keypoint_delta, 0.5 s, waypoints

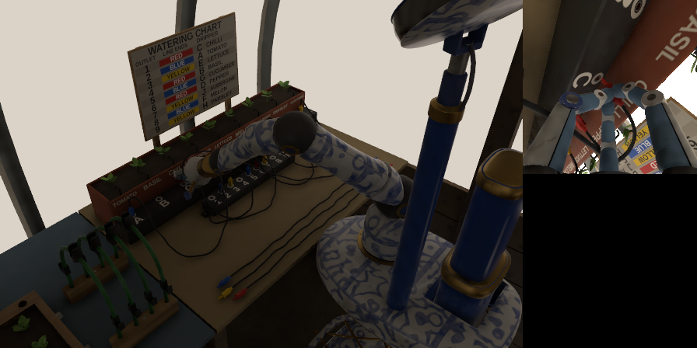R -258 938 1189, -55 64 54, -46 -77 44, 2, tips 0 -3 143, 10 5 146, -12 4 146. Base. Camera 1037, -1 62 79, 100 1 0

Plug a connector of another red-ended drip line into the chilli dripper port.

R492499500520513502511508505t500510494i480490486m520492488 B500500500
